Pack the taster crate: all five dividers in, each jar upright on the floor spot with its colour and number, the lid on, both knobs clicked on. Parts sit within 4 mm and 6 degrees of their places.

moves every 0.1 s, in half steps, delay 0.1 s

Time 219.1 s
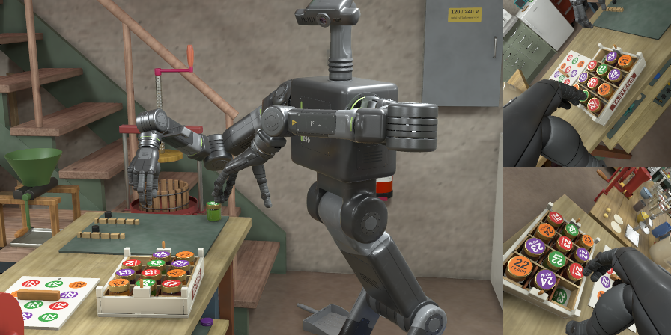C513 R429628720500600499482499402066t515506625i523587626m506587625r490540566l479539560e473613795 L497609642500600500587500451096t515512623i521394624m504394625r487393622l472396602e578557580

R491498634502556500500
R502498630500556498500
R509498625500554500500e585466588
R516498618502550500500e587488564
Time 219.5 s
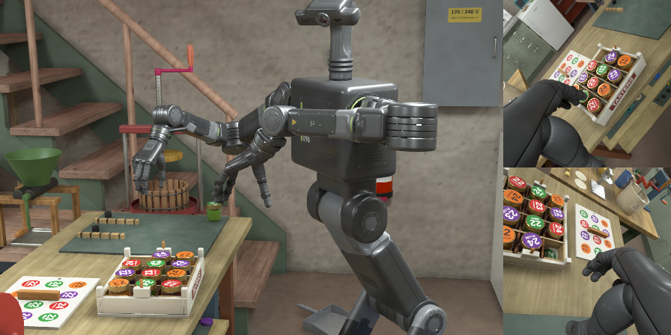C513 R428628747500600499444499417066t515506625i523587626m506587625r490540566l479539560e487607819 L497609642500600500587500451096t515512623i521394624m504394625r487393622l472396602e578557580

R523500613502550498500e589514540
R531500614500550498500e594536521
R540500622502554498500e602550508
R549502627502556498500
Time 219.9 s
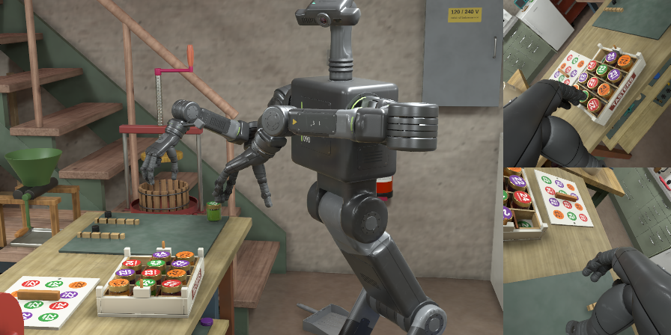C513 R433627771499600499419499442066t515506625i523587626m506587625r490540566l479539560e506608828 L497609642500600500587500451096t515512623i521394624m504394625r487393622l472396602e578557580

R559504627502558498500
R568508624502558498500
R574514619502556498500
R578524611500554498500
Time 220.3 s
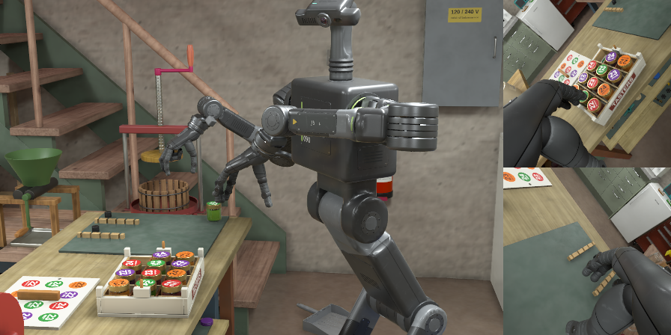C513 R445628797499600500402499479066t515506625i523587626m506587625r490540566l479539560e528619826 L497609642500600500587500451096t515512623i521394624m504394625r487393622l472396602e578557580

R579540605501552496500
R576560595501550496500
R570578580500546498500
R556586557500540498500
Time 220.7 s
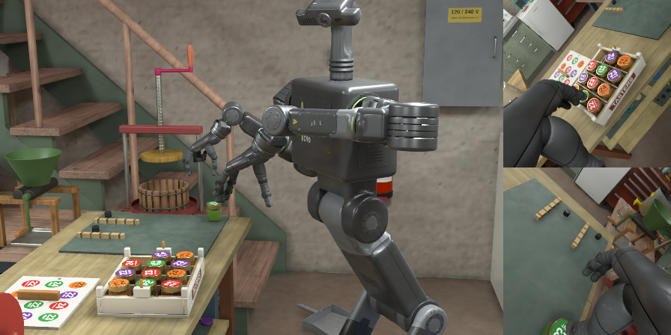C513 R460636818499600500401499515066t515506625i523587626m506587625r490540566l479539560e549625818 L497609642500600500587500451096t515512623i521394624m504394625r487393622l472396602e578557580

R537588536500532498500
R518578517500526498500
R507562507500518498500
R502540502500512498500
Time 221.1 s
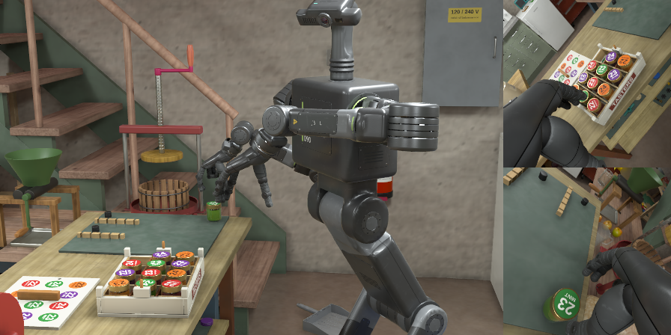C513 R467653825500600500407500536066t515506625i523587626m506587625r490540566l479539560e561631805 L497609642500600500587500451096t515512623i521394624m504394625r487393622l472396602e578557580

R500518498
hold
hold
R498498500
